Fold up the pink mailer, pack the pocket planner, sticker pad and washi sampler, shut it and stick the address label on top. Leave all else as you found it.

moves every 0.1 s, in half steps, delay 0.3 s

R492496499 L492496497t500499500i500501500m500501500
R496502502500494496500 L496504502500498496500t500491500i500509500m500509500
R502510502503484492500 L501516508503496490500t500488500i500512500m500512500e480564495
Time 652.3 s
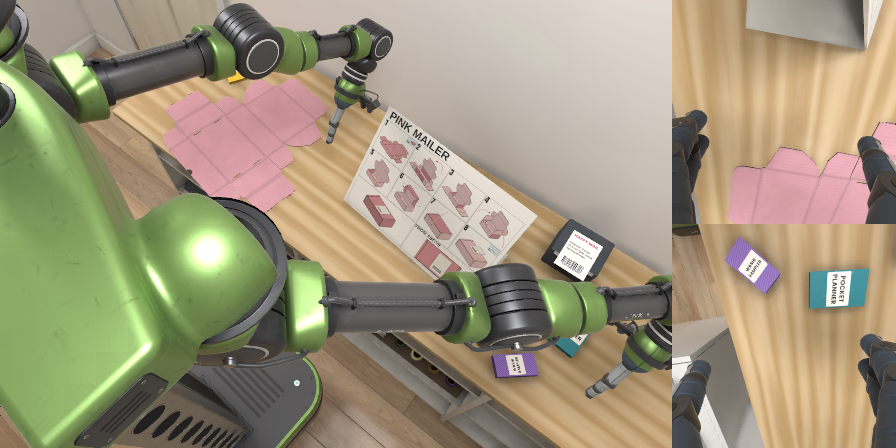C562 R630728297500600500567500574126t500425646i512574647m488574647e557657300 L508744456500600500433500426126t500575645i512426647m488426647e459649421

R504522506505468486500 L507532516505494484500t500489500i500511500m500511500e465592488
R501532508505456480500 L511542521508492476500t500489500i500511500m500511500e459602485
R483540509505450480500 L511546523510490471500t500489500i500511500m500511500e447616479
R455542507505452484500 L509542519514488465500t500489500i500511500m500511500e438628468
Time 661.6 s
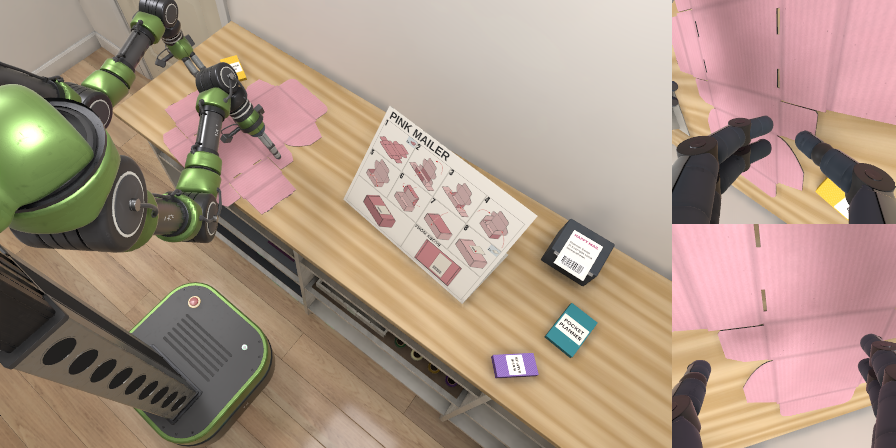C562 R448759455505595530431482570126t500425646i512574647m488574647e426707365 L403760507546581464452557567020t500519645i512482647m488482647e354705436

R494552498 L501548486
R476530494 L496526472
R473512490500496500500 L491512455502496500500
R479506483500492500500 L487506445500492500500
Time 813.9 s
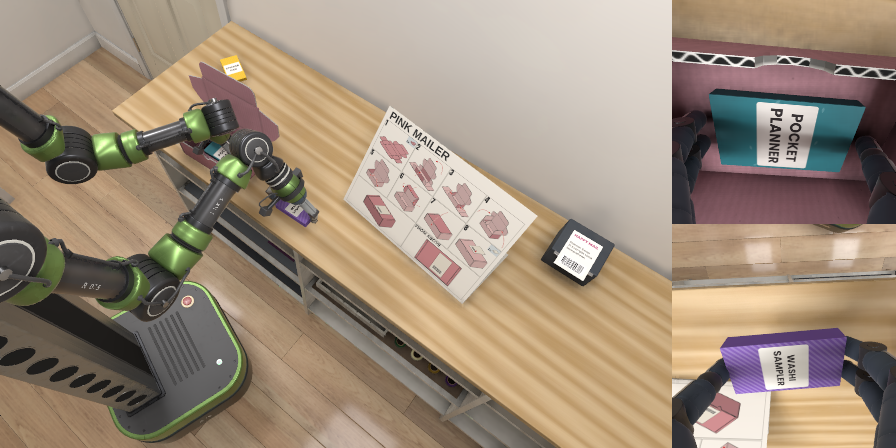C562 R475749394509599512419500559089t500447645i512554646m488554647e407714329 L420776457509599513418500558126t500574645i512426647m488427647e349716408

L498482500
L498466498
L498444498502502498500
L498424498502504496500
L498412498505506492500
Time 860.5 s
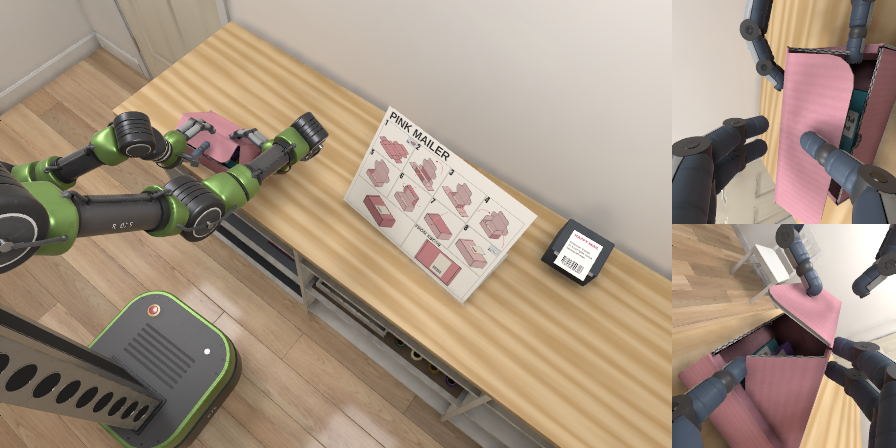C562 R436753437414535537492418557066t500461645i512547646m488542647e429697363 L417737438548550572472587459027t500523645i512478647m488478647e314716386

R496500500t500495500i500493500 Lt500501501
R496490502504500502500t500495500
R496484502
R496480500502500500500
R498482496501500490500 Lt500502501
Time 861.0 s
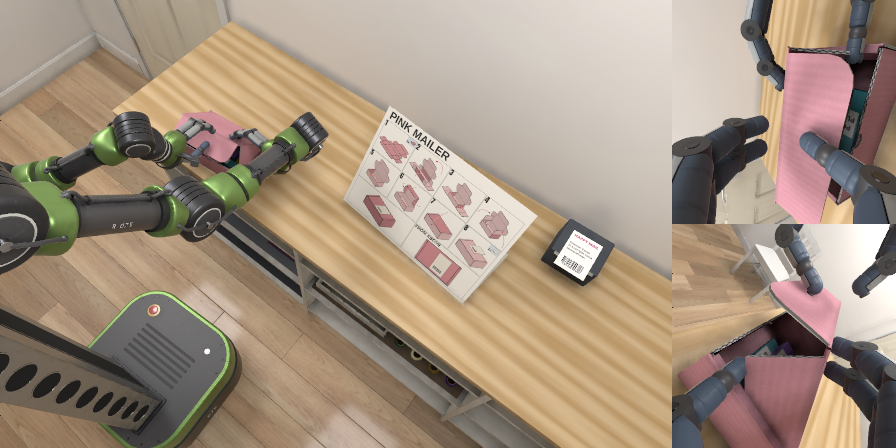C562 R436752437414535537492418557067t500459645i512546647m488541647e428698363 L417737438548550572472587459027t500522645i512478647m488478647e314716386

R498486494499504480500
R500494496499504478500
R500504496495500488500
R500512498492498495500
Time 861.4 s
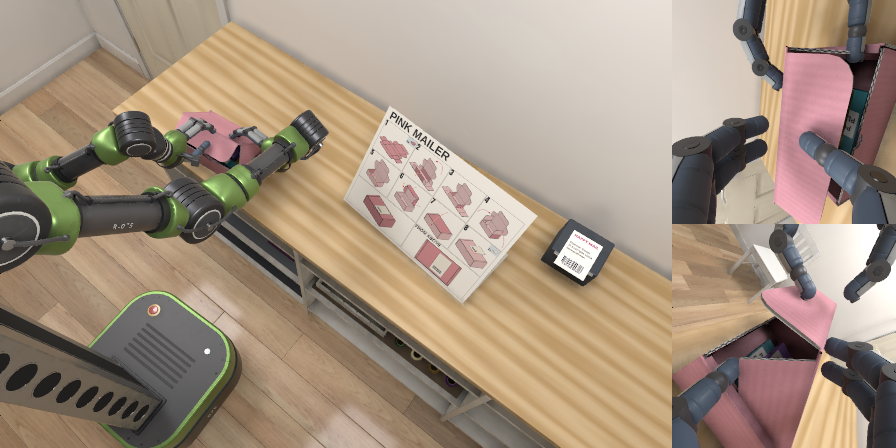C562 R436750438414536537490418557070t500454645i512542646m488540647e427700361 L417737439548550572472587459027t500522645i512478647m488478647e314716386

R500520498488496497500 Lt500502500
R500520498
R498516498
R498512500i500496500
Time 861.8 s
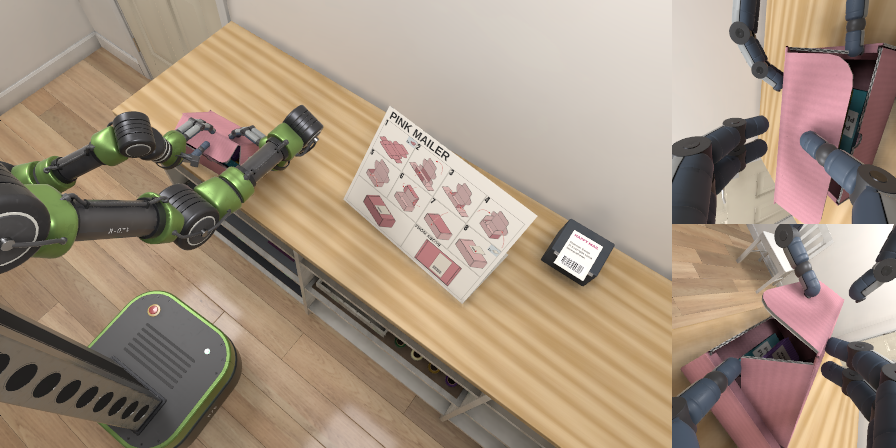C562 R437751437417543536485421560069t500456645i512544646m488540647e426700361 L417737438548550572472587459028t500524646i512478647m488478647e314716386

R498510500498500498500
hold
hold
L510516505496498502500t500500499
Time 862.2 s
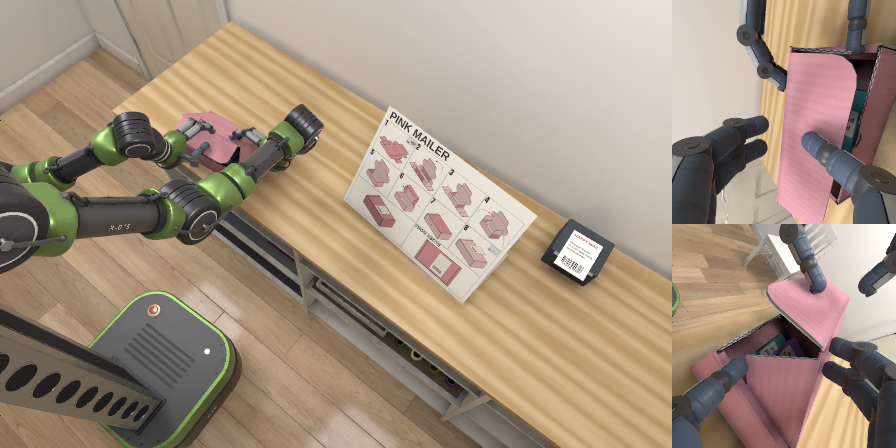C562 R437752437417544535484423561067t500460645i512546646m488541647e427699363 L417737438549550572472587459029t500524646i512478647m488478647e314716386

L517530509494496504500
L523536518490496505500
L521532523490498507500t500501501
L520524525488500507500
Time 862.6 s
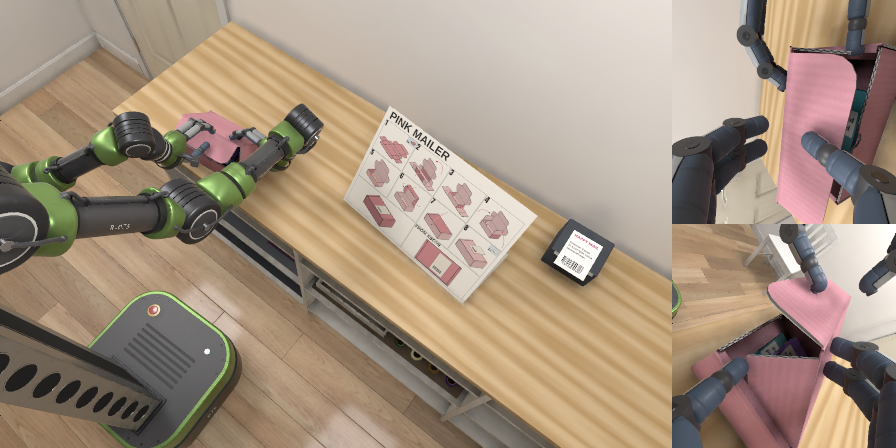C562 R437752437417545534484423562067t500460645i512547646m488542647e427699363 L417738438548551572471586458028t500523645i512478647m488478647e315716386

L516520525488500507500t500502502
L511522517t500503502
L503526508498500502500
L496532498504500498500
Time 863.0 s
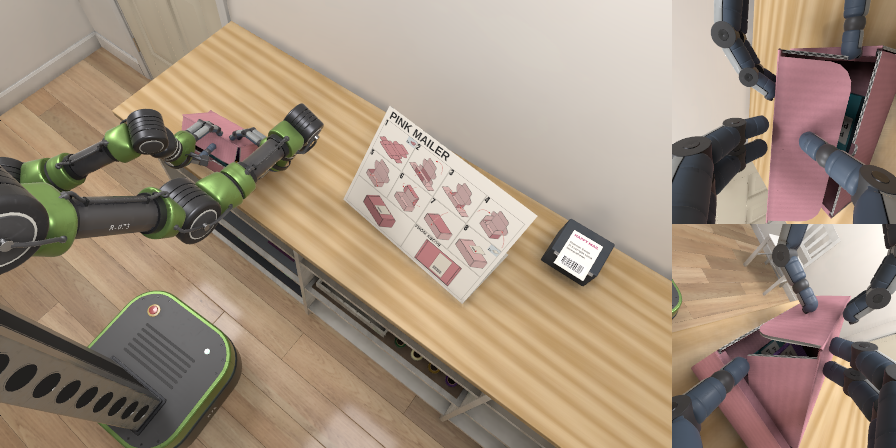C562 R437752437418545534484423562065t500461645i512546646m488541647e427699363 L421743442545558568468582452026t500522645i512478647m488478647e321715388

L493534492508500495500
L489538487510500493500
Ri500500501m500502500 L489538485510500493500t500501500
Rt500484501i500508501m500510500 L489534485508500493500
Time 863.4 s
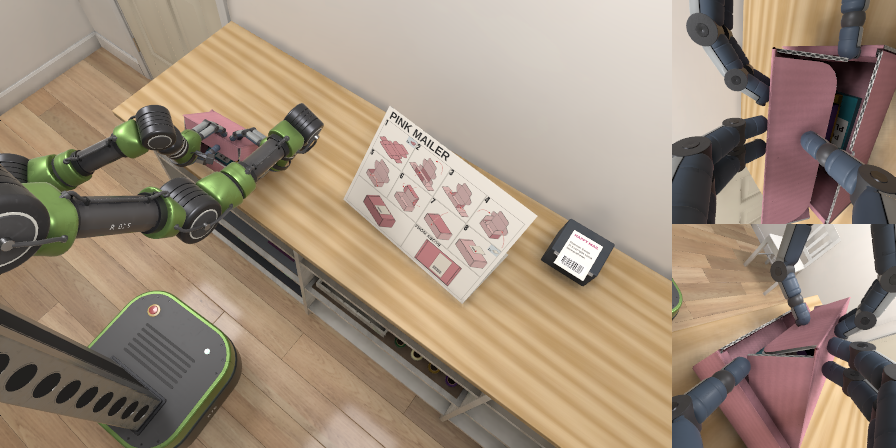C562 R437753437418545534484424562063t500462645i512543646m488540647e426699363 L421747443544559568468581451029t500524646i512478647m488477647e321715388

Rt500482500i500508500 L489530487506500494500
Rt500479500 L493522492i500502500m500502500
Rt500478499 L494514496504500498500t500499500
Rt500477499 Lm500503499
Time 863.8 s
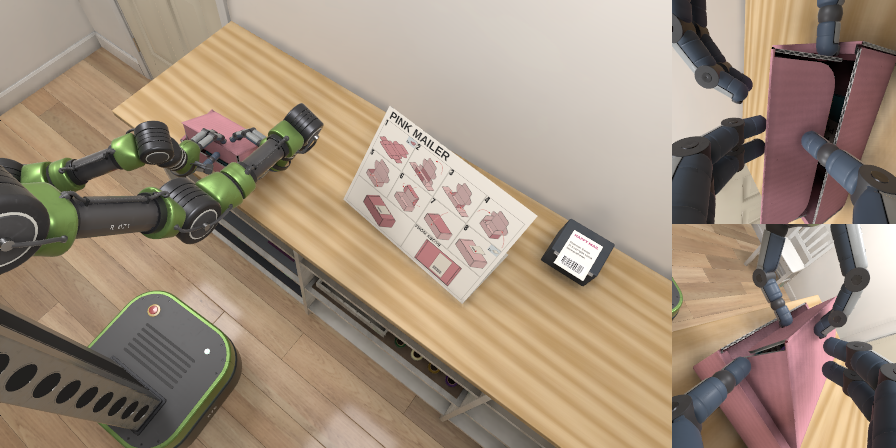C562 R437752437418545534483423562067t500461645i512546647m488545647e427699363 L420752440546553571471585455031t500525646i512477647m488477647e316716386

Rt500475498 Lt500498499i500503499
Rt500474497 Li500504499m500504499
Rt500473496
Rt500471496 Lt500498500m500505499
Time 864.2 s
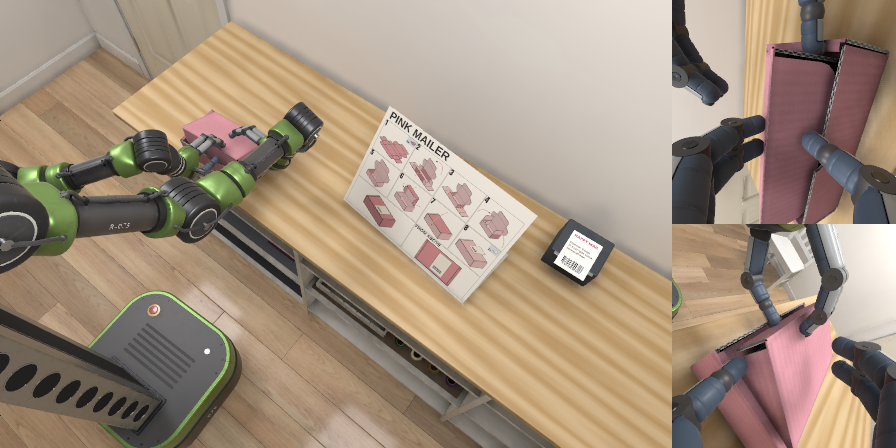C562 R437752437418545534483423562075t500458646i512550647m488550647e427698363 L419754439547551572472586457032t500525646i512476647m488476647e315716386

Rt500470495 Lt500497500i500505499
Rt500469495
Rt500468494 Li500505498m500506498
Rt500467493
R498514494502500500500t500466493 L500500500498500502500t500496499i500506498
R502500496507500508500t500465492 L500498504488502507500m500506498
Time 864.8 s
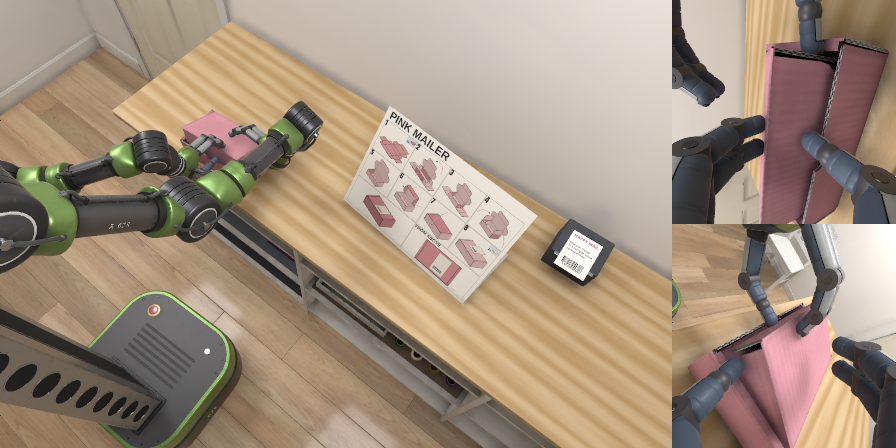C562 R437751438418545534484423562077t500455646i512550647m488550647e427698363 L419754439547551572472586457031t500525646i512477647m488477647e315716386

R506484494513500519500t500465492 L502494506475502516500
R529478480513500519500t500465492 L500498504467502522500t500496499
R553478461t500470492 L498504500464502524500m500505499
R557484458510500497500 L494512496471500520500
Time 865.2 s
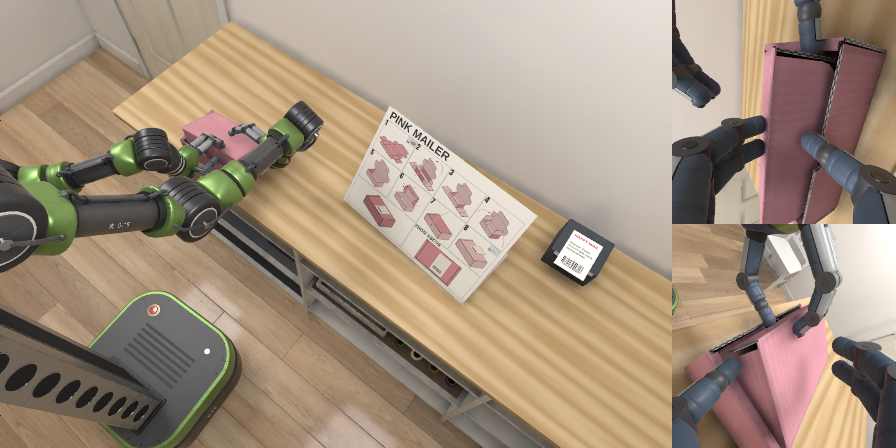C562 R437749438415539536488420559087t500446645i512550647m488550647e428698363 L419754440545559567467581451028t500524646i512479646m488479646e317716387

R546482465515500485500t500511503 L495514492479500515500m500503500
R530486474518500477500t500525507 L493516492485500511500i500501500
R523486477518500473500t500525506 L493520492488500507500t500501501i500501501m500501501
R525486478516496471500t500515502 L493526492488500507500t500502501i500500501m500500501
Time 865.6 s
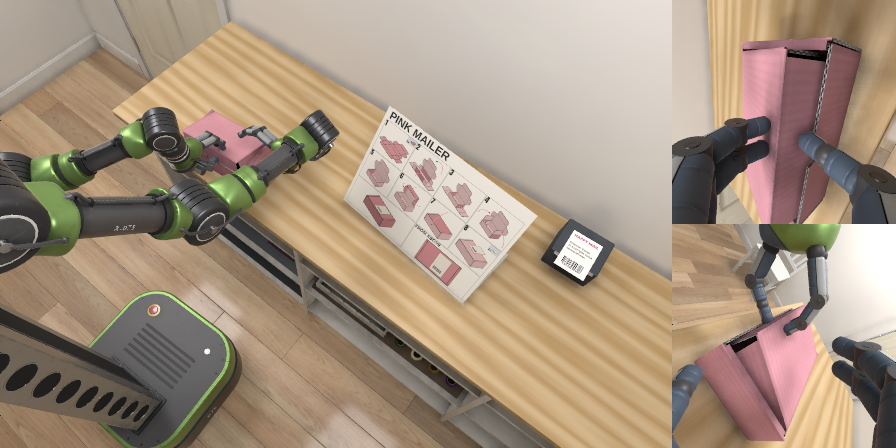C562 R445747433415537538488417555109t500423639i512550647m488550647e430699360 L419756439538572558460569440023t500521645i512481645m488481645e323714390

R532486476514492471500 L493530492490500507500t500503500
R534486476514490467500 L494532494492500505500t500502500
R532486476516490465500 L496532496t500501500i500501500m500501499
R521488481514494471500 L496526498m500501499
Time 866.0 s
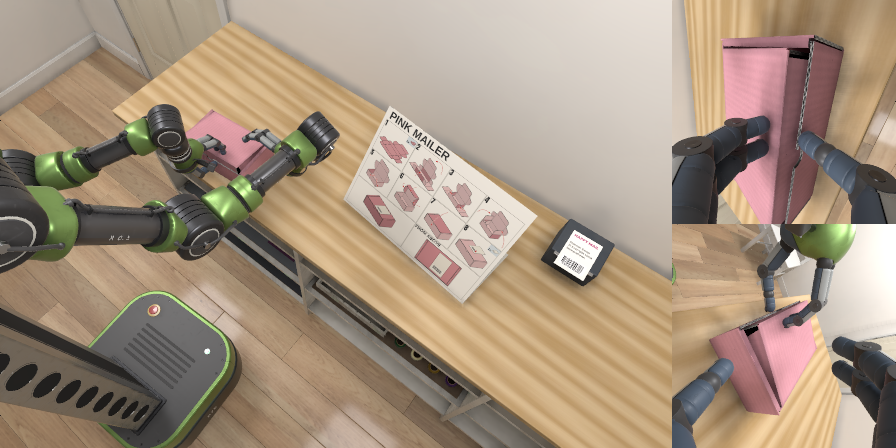C562 R451745429422547540473415546084t500448645i512550647m488550647e427702355 L418760438535578552457563435027t500523645i512479647m488479647e325714391

L496520498i500500499
hold
R498498498502500498500 Lm500500499
R498500500 L498494500m500501500
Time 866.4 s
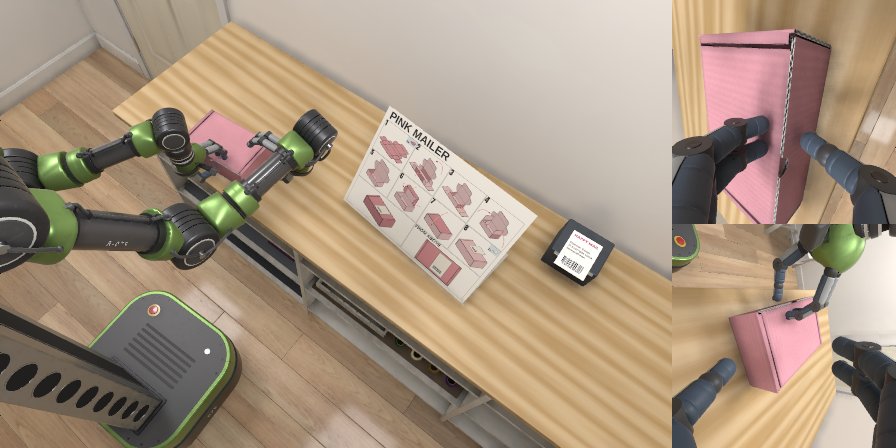C562 R454743426428555541459418539084t500449645i512550647m488550647e425705351 L418764438534579551456562434028t500523646i512478647m488478646e325714391

L498482500500500500500i500502500
L494460494506500496500m500502500
L489442485515500489500m500501500
L483428477523500483500i500499500m500499500
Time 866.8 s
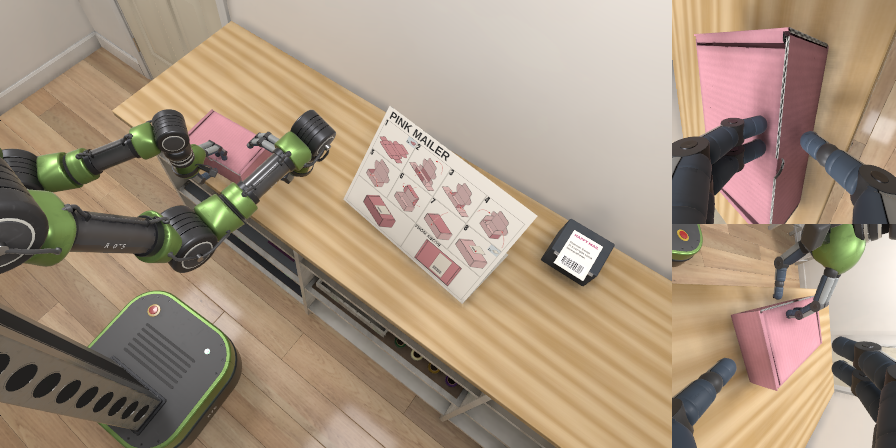C562 R454744426428555541459417539084t500449645i512550647m488550647e425705351 L418763437534579551456562435028t500523646i512478646m488478646e325714391

L480420473527500482500i500499500m500499500
L482426475527500482500
L483438481523500485500
L489462487
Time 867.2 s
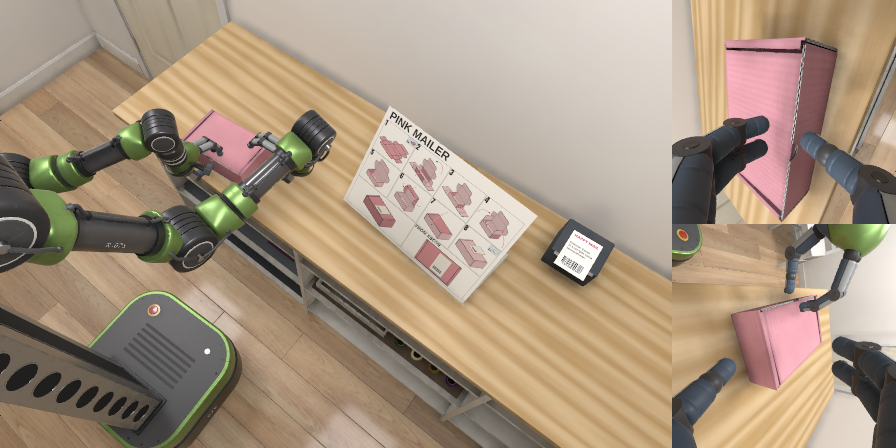C562 R454743426428555541459417538084t500449645i512550647m488550647e424705351 L416752434540569560461572442028t500523646i512478646m488478646e319715388

L494478494508500495500
hold
hold
hold
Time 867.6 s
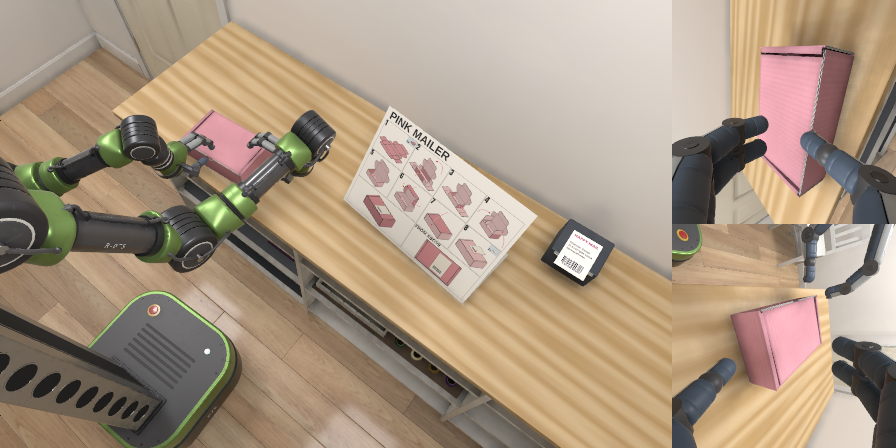C562 R454744426428555541459417539084t500449645i512550647m488550647e425705351 L414746432544562565465578448028t500523646i512478646m488478646e314716386

hold
hold
L496500500
R496500500
L494498500
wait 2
R498498500
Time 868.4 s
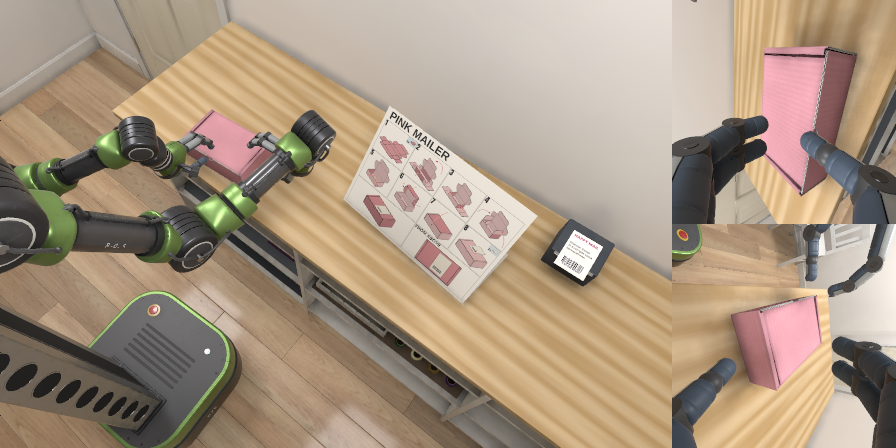C562 R454744426428555541459417539084t500449645i512550647m488550647e424705351 L414745432544562565466579449028t500523646i512478646m488478646e314716385

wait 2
R506504494500512498500t500509500i500492500m500493500
R517512489500526494500t500513500i500488500m500489500
R531518480499546492500t500513500i500488500m500489500 L498500498
R542522473499560490500t500512500i500488500m500488500
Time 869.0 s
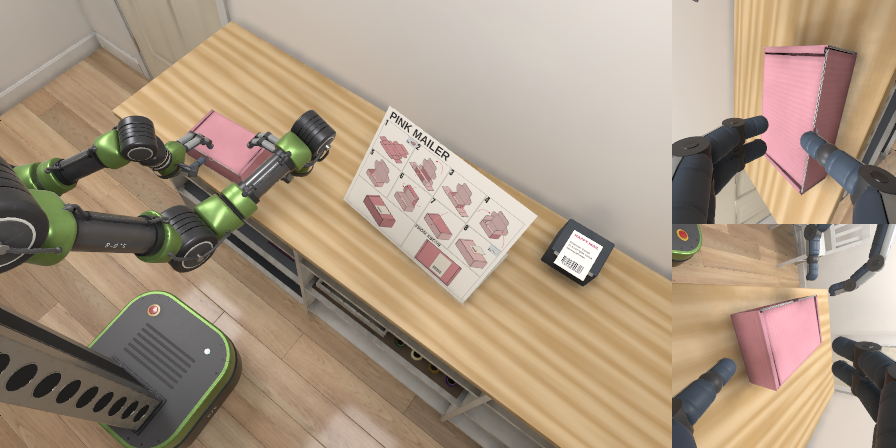C562 R454744426428555541459417539083t500449645i512549646m488550647e424705350 L414745432544562565466579449028t500523646i512478646m488478646e314716385

R553522461501572490500t500512500i500488500m500488500
R559520452503580488500t500512500i500488500m500488500
R562512444503586488500t500502500i500498500m500498500
R562506436505588490500t500511497i500492498m500491498
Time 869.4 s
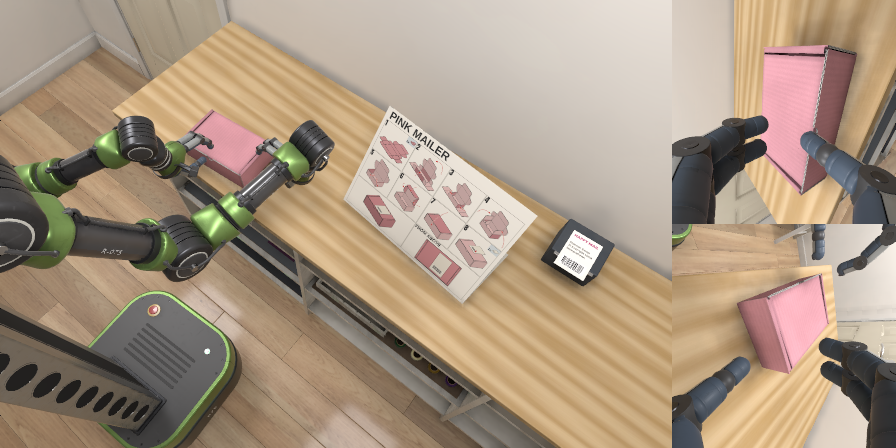C562 R461747423446559560468420550050t500467645i512533647m488534647e420710343 L414745432544562565466579449028t500523646i512478646m488478646e314716385

R561498428507588490500t500501500i500499500m500498500
R559490422510588493500t500510497i500492498m500491498
R556482413512586493500t500499502i500499501m500498501
R552474407514586493500t500505499i500496499m500495499
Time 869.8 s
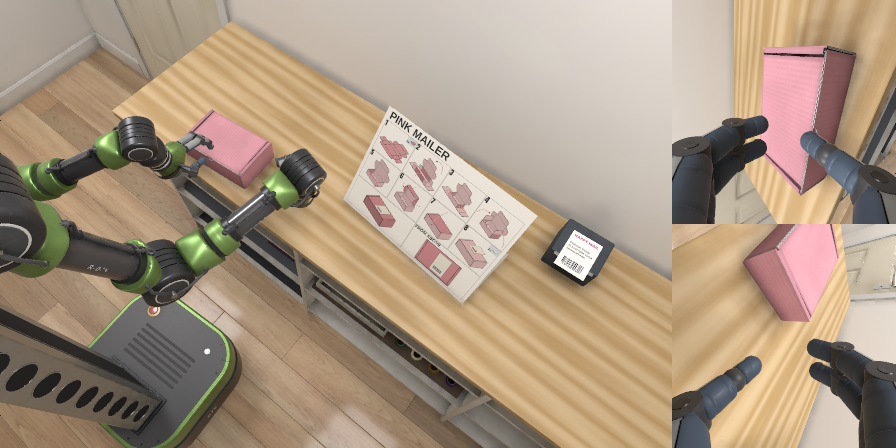C562 R471749415478560577487420558034t500475644i512526646m488527646e410715332 L414745432544562565466579449028t500523646i512478646m488478646e314716385

R544468405514582493500t500496502i500501501m500501501
R536466406514578495500
R527466416514566497500
R518470431512552497500
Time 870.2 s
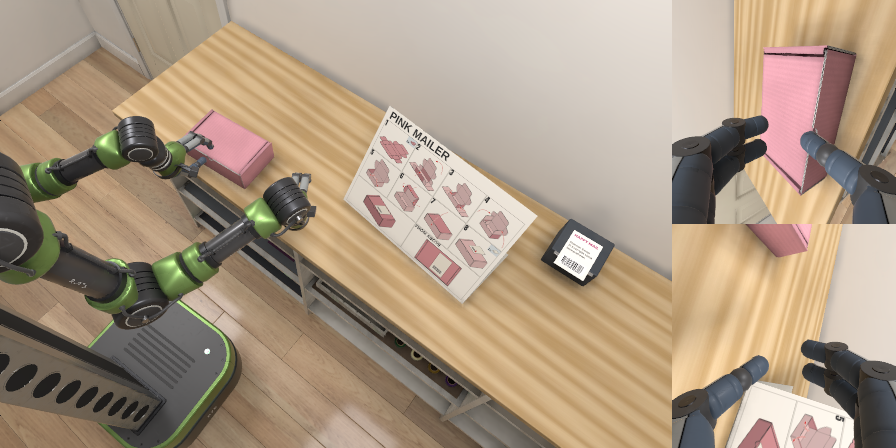C562 R481747402519555582511416554027t500479644i512523646m488522646e397717323 L414745432544562565466579449028t500523646i512478646m488478646e314716385

R511480455508534497500
R504488476
hold
hold
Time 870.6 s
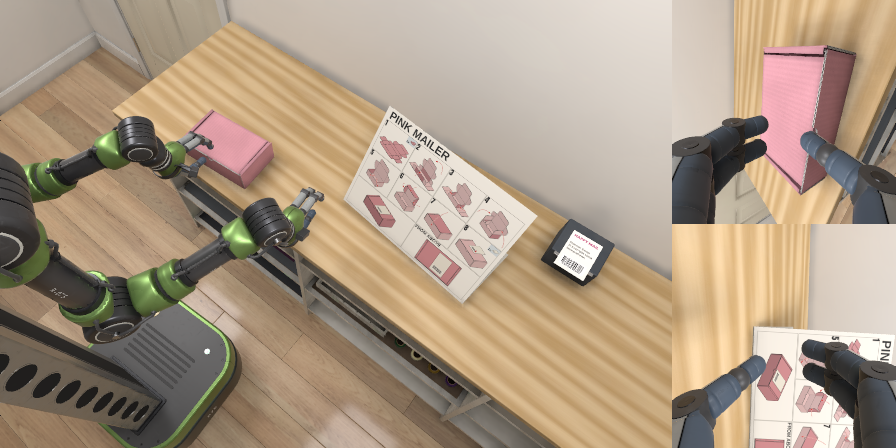C562 R486741389548548573526413541032t500475646i512524646m488524647e388717318 L414745432544562565466579449028t500523646i512478646m488478646e314716385

L498498500
hold
B500498500
B501493499
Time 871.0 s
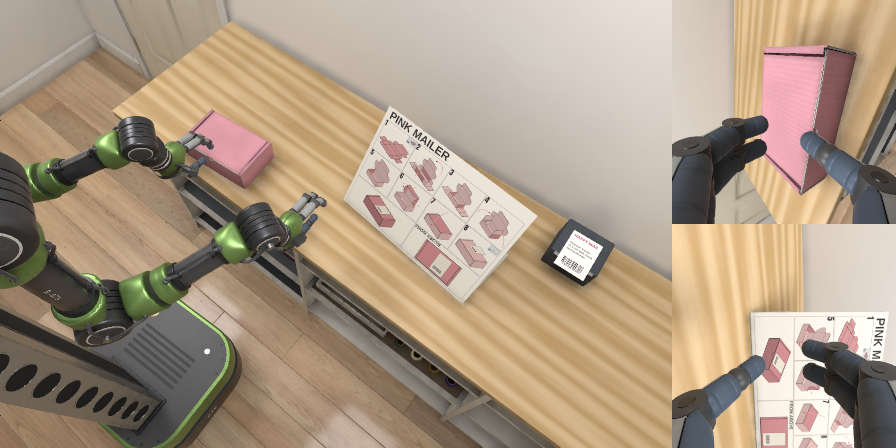C562 R487741387552547571527412539032t500475646i512524646m488524647e387717317 L414745432544562565466579449028t500523646i512478646m488478646e314716385

B503485499
B504476498
B505467498
B506460497
B508453497
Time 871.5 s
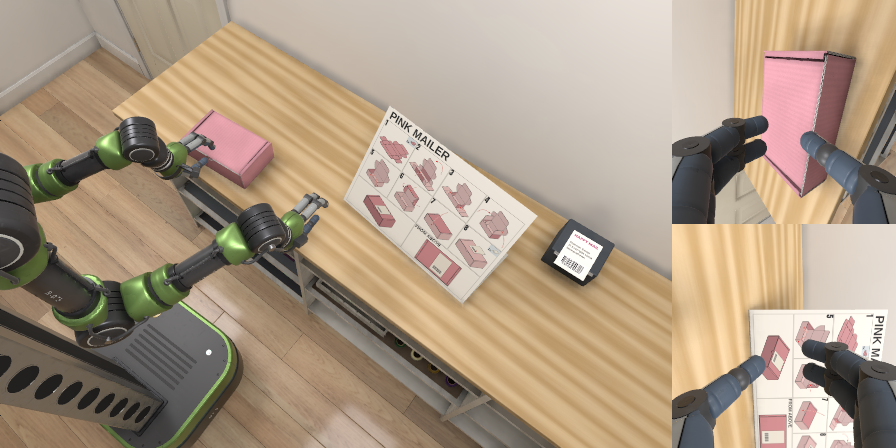C562 R491740384552547571527412539032t500475646i512524646m488524647e392717315 L418745430544562565466579449028t500523646i512478646m488478646e319716383

B508448496
B509443496
B509439496
B510436496
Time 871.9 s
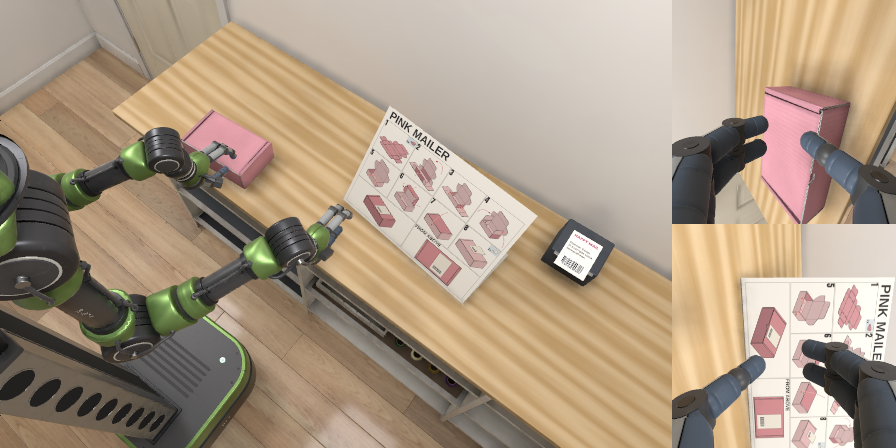C562 R510740374553547571528412538032t500475646i512524646m488524647e409717306 L437745421545562565465579449028t500523646i512478646m488478646e337716375

B510434495
B510433495
B510432495
B510434495
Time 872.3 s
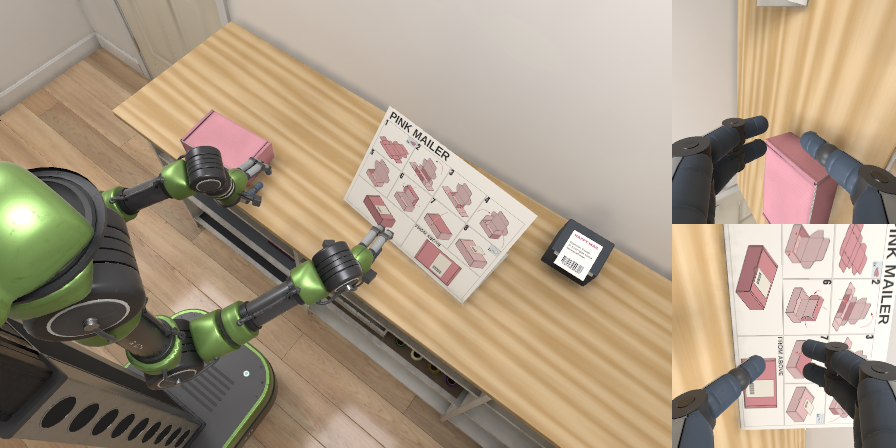C562 R531741362553547570528412538032t500475646i512524646m488524647e433717293 L459745409545562564464579450028t500523646i512478646m488478646e361716363

B510436495
B509440495
B509444496
B508449497
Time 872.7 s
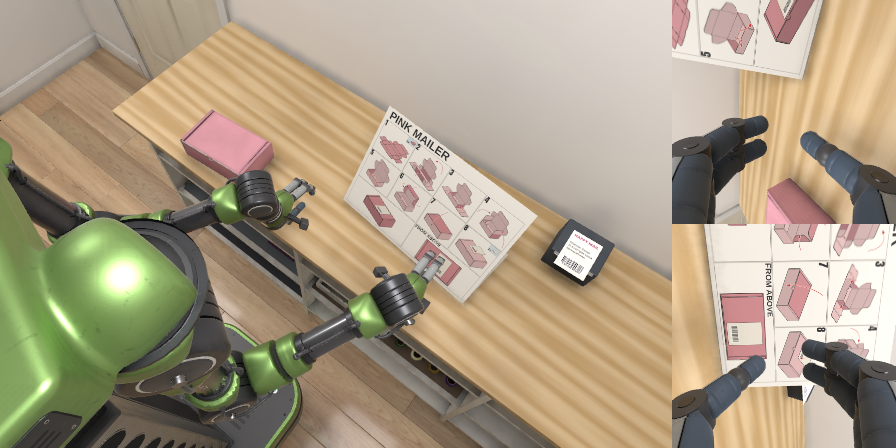C562 R561741344554547569529412537032t500475646i512524646m488524647e458717279 L490745393546562564463579450028t500523646i512478646m488478646e387716350

B507454497
B506461497
B505469497
B504477498
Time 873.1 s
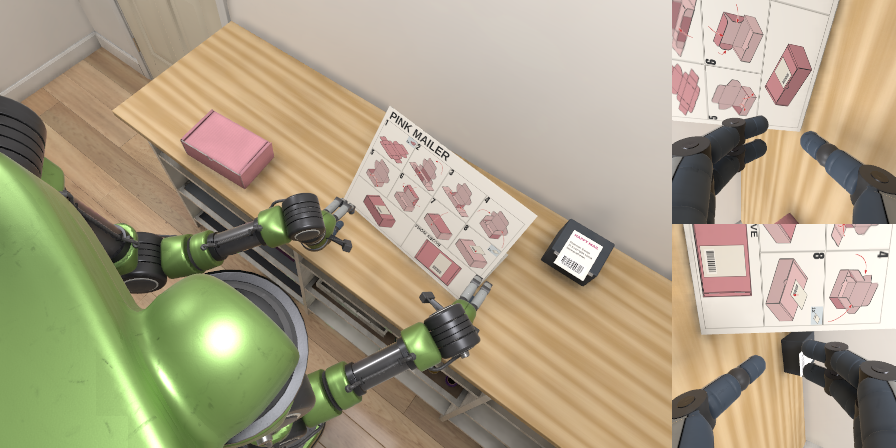C562 R579741333555547569529412537032t500475646i512524646m488524647e477717267 L508745382547562563463579451028t500523646i512478646m488478646e407716339

B502486499
B501494500
hold
hold
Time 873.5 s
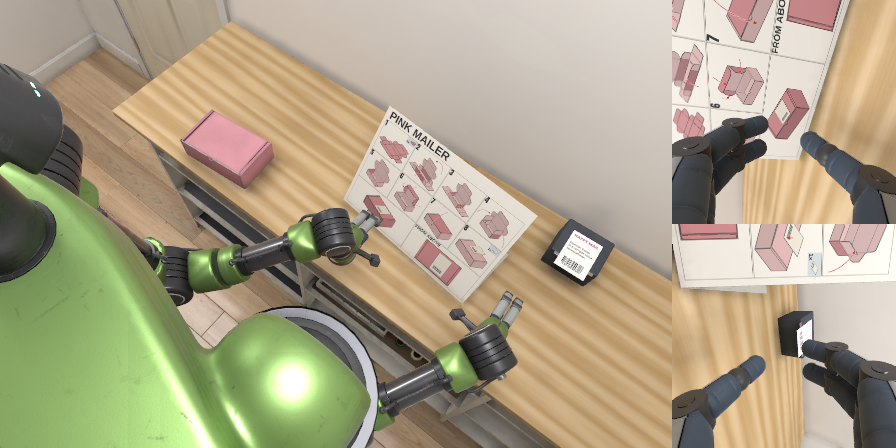C562 R590741326555547568530412537032t500475646i512524646m488524647e486717262 L520745375547562563463579451028t500523646i512478646m488478646e417716334

hold
hold
hold
hold
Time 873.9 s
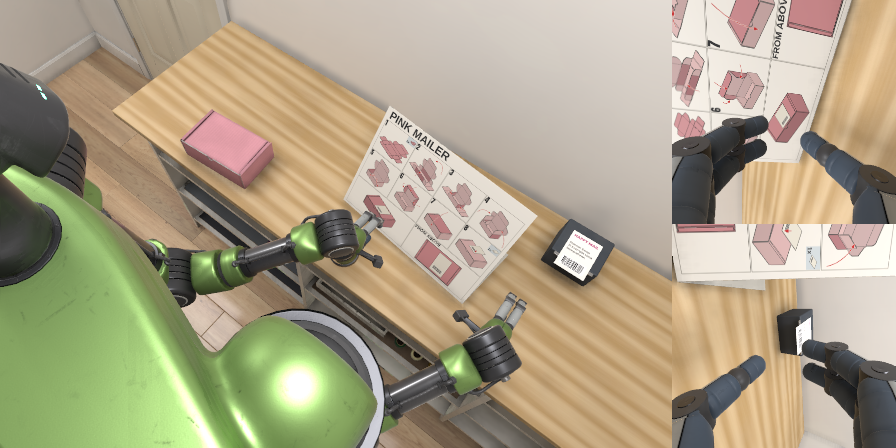C562 R590740326556547568529412537032t500475646i512524646m488524647e486717262 L519745376548562563463579451028t500523646i512478646m488478646e417716334

hold
hold
R517504511
R544514525502500498500
